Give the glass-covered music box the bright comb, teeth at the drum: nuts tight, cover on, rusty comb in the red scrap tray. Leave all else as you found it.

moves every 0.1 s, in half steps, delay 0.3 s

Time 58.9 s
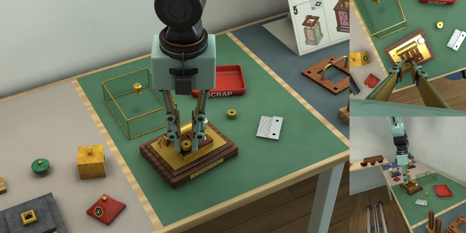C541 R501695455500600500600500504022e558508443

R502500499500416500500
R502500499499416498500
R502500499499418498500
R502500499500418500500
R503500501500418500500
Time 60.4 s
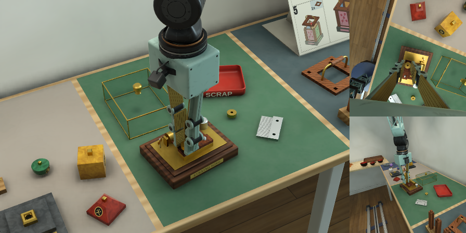C541 R501695454500600500431500572022e557508443

R501502502500418500500
R501502502500416500500
R501502502500416500500
R501502502500418500500
R501502502500418500500
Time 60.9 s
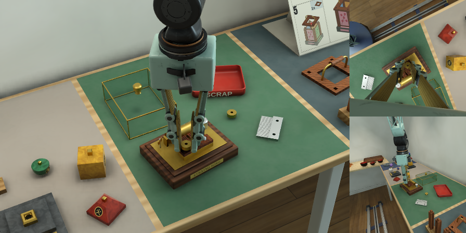C541 R501695454500600500400500505022e557508443

R501502502500420500500
R501502502500436500500
R501502502501456502510
R501502502501476502500
R501502502500492500500
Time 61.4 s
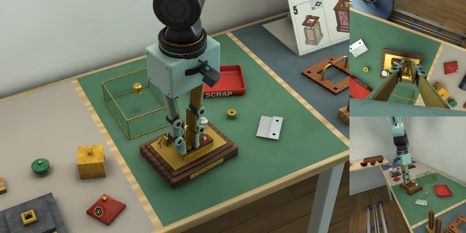C541 R501695454500600500423500436022e557508443

hold
R499500498500504500500
R499500498500522500500
R500500500500544500500
R498500501500566500500
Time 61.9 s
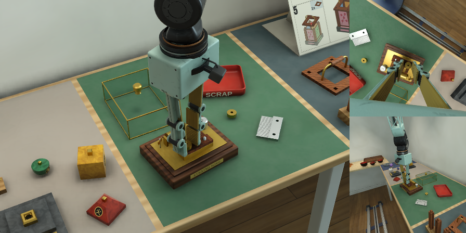C541 R501696455500600500434500425032e557508444

R500498500500578500500
R500500500500582500500
R500500500500584500500
R500500500500584500500
R500500500500582500500
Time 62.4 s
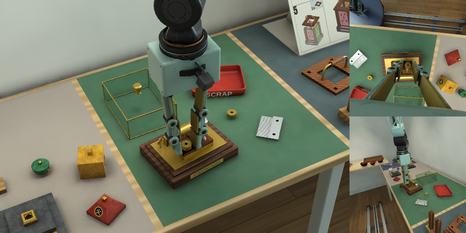C541 R501695455500600500406500467032e557508443

R500500500500582500500
R500500500500582500500
R500500500500582500500
R500500500500584500500
R500500500500584500500
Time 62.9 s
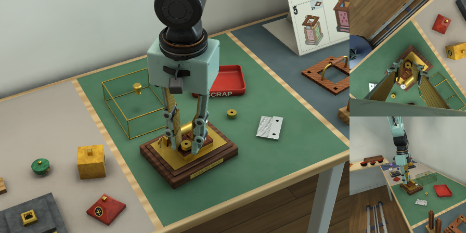C541 R501696455500600500409500542032e557508443

R500500500500582500500
R500500500500582500500
R500500500500582500500
R500500500500582500500
R500500500500584500500
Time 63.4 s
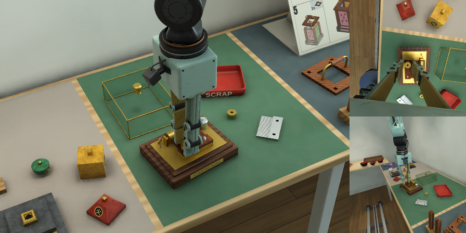C541 R501696455500600500464500593032e557508443

R500500500500584500500
R500500500500584500500
R500500500500582500500
R500500500498582501500
R500500500498582501500
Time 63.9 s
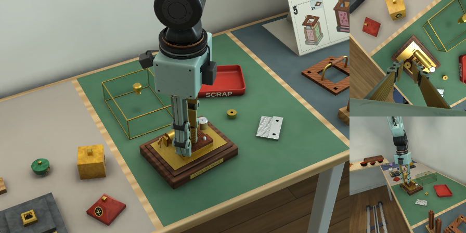C541 R501695455500600500539500592032e557508443

R500500500500582500500
R500500500500582500500
R500500500500582500500
R500500500500584500500
R499500498500584500500
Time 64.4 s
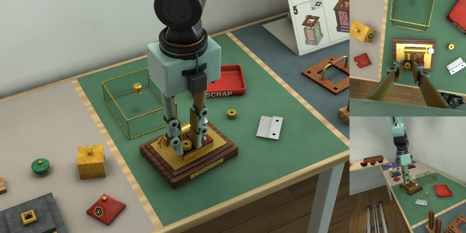C541 R501696455500600500591500540032e557508443

R500500500500582500500
R500500500500582500500
R500500500500582500500
R500500500500582500500
R500500500500584500500
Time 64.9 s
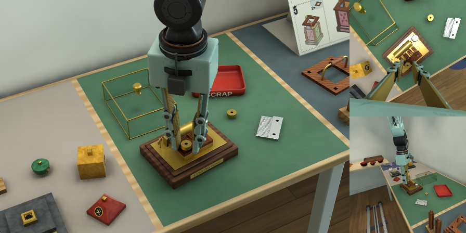C541 R501696455500600500594500465032e557508443

R500500500500580500500
R500500500500564500500
R500500500500544500500
R500500500500522500500
hold
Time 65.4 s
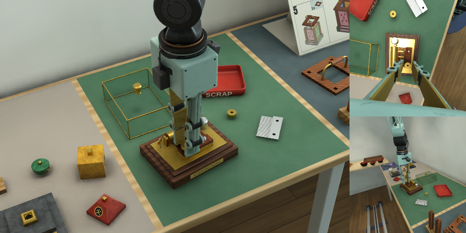C541 R501696455500600500546500411032e557508443

R500500500500500500500
hold
R500500500500500500468
hold
hold
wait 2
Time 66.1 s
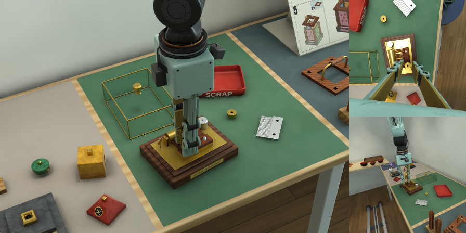C541 R501696455500600500532500405032e557508443

hold
R500500500500496500500
R500500500500478500500
R498500501500456500500
R498500501500436500500
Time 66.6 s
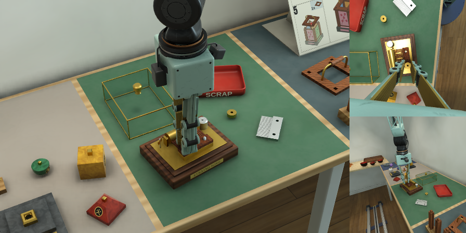C541 R501696455500600500532500405022e557508443

R500500500500424500500
R500500500500418500500
R500500500500418500500
R500500500500416500500
R500500500500416500500
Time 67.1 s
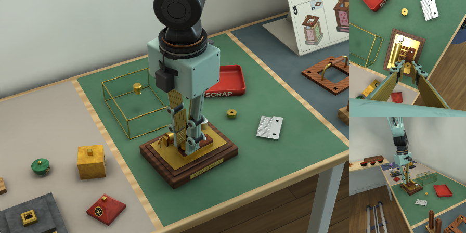C541 R501696455500600500574500433022e557508443

R499500498500418500500
R500500500500418500500
R500500500500416500500
R500500500500416500500
R500500500500418500500
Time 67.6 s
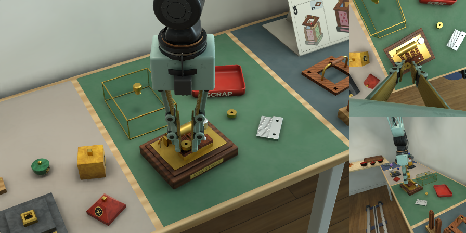C541 R501695455500600500600500503022e557508443

R502500499500418500500
R502500499500416500500
R502500499500418500500
R502500499500418500500
R502500499500418500500
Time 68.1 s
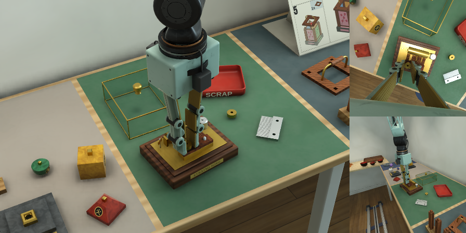C541 R501695455500600500569500572022e557508443

R502500499500418500500
R502500499500416500500
R503500501500416500500
R503500501500418500500
R501500502500418500500
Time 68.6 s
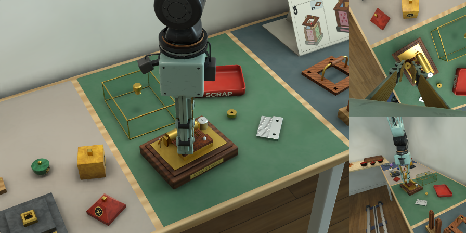C541 R501695455500600500500500600022e557508443

R501500502502418499500
R501500502502416499500
R501500502502416499500
R501500502500418500500
R501500502500418500500
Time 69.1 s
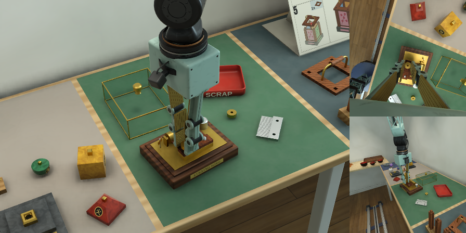C541 R501695454500600500431500572022e558508443

R501502502500418500500
R501502502502416499500
R501502502502416499500
R501502502502416499500
R501502502500418500500
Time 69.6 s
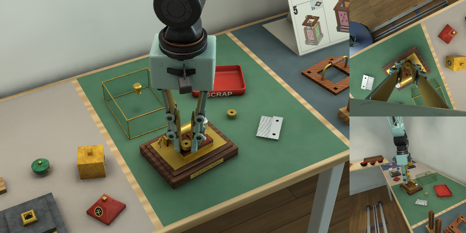C541 R501695454500600499400500505022e557508444

R499502503500422500500
R499502503500436500500
R498502501500454500510
R498502501500476500500
hold
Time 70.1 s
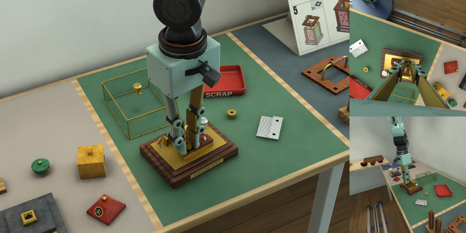C541 R501695454500600500423500436022e557508443

hold
R500500500501504502500
R500498500501522502500
R500498500500544500500
R500500500499562498500
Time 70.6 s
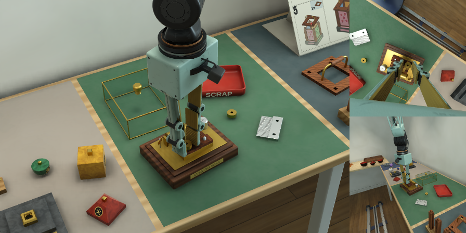C541 R501696455500600500434500425032e557508443

R500502500500572500500
R500500500500578500500
R500500500500580500500
R500500500500580500500
R500500500500578500500
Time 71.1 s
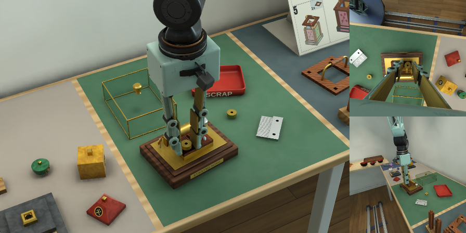C541 R501696455500600500406500465032e557508443

R500500500500578500500
R500500500500580500500
R500500500500580500500
R500500500500578500500
R500500500500578500500
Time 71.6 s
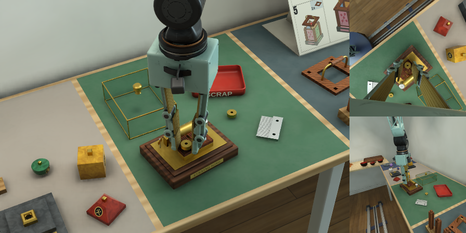C541 R501696455500600500407500536032e557508443

R500500500500578500500
R500500500500580500500
R500500500500578500500
R500500500500578500500
R502500499500580500500
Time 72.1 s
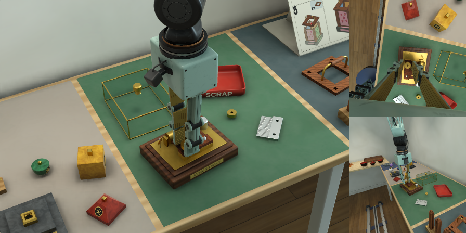C541 R501696455500600500455500589032e557508443

R500500500500580500500
R500500500500578500500
R500500500500578500500
R500500500500580500500
R500500500500580500500
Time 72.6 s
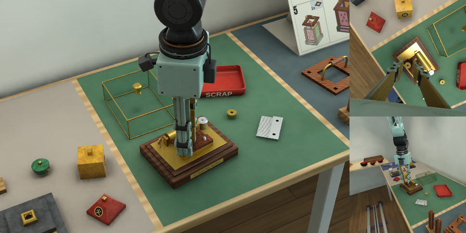C541 R501696455500600500526500596032e557508443

R500500500498578501500
R500500500498578501500
R500500500500580500500
R500500500500578500500
R500500500500578500500
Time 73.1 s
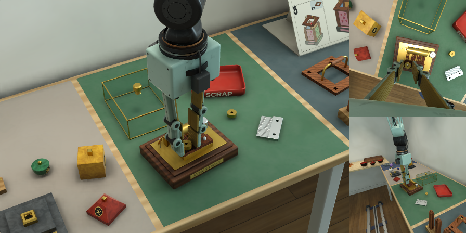C541 R501696455500600500584500554032e557508443

R500500500500580500500
R500500500500580500500
R500500500500578500500
R500500500500578500500
R500500500500578500500
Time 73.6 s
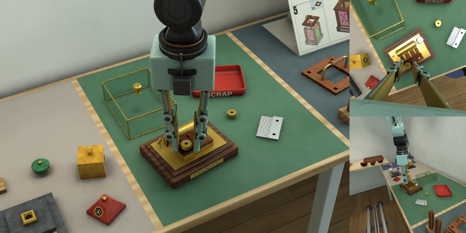C541 R501696455500600500599500484032e557508443

R500500500500578500500
R500500500500578500500
R500500500500576500500
R500500500500562500500
R500500500500542500500
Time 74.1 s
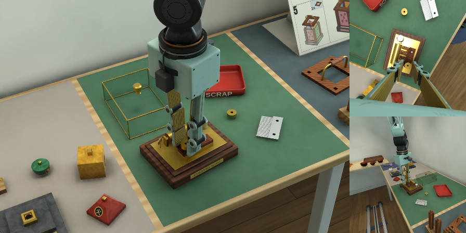C541 R501696455500600500563500423032e557508443

R500500500500522500500
hold
hold
R500500500500498500468
hold
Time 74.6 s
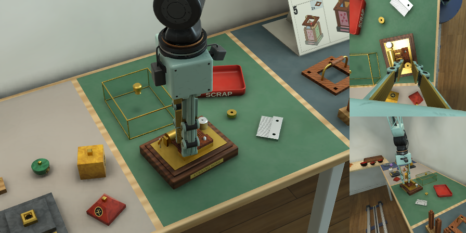C541 R501696455500600500526500404032e557508443

hold
hold
hold
hold
R500500500500496500500
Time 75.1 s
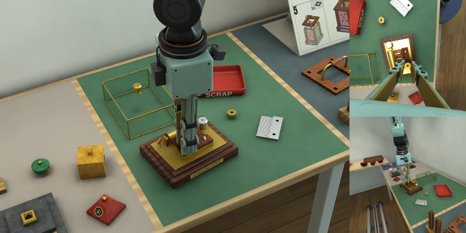C541 R501696455500600500527500404022e557508443

R500500500500478500500
R499500498500456500500
R499500498500436500500
R499500498500424500500
R500500500500418500500
R500500500500416500500
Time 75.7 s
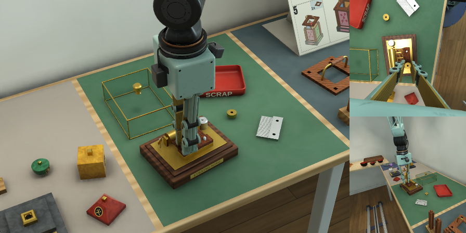C541 R501696455500600500542500409022e557508443

R499500498500418500500
R499500498500418500500
R499500498500418500500
R499500498500416500500
R499500498500416500500
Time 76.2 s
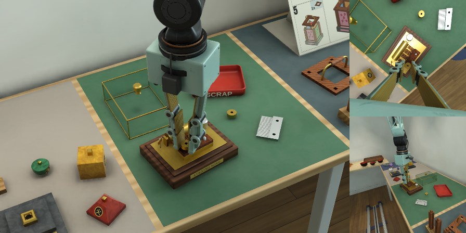C541 R501696455500600500592500461022e557508443

R499500498500418500500
R499500498500418500500
R500500500500418500500
R502500499500416500500
R502500499500416500500
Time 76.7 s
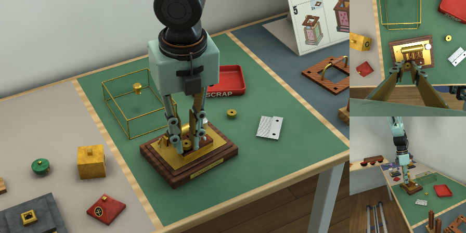C541 R501696455500600500593500536022e557508443

R501500497500418500500
R502500499499418498500
R502500499499416498500
R502500499500418500500
R502500499500418500500
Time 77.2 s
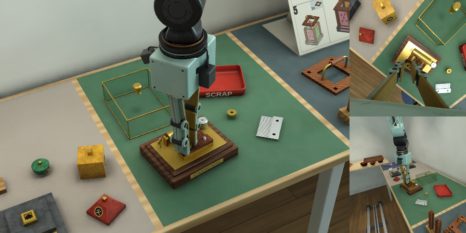C541 R501695455500600500543500590022e557508443

R502500499500416500500
R502500499500416500500
R500500500500418500500
R500500500500418500500
R500500500502418499500
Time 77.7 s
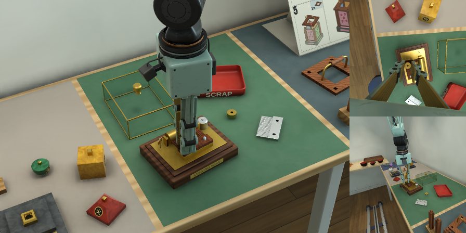C541 R501695454500600500468500595022e557508443

R500500500500418500500
R500500500500416500500
R500500500500416500500
R500500500502416499500
R500500500500418500500
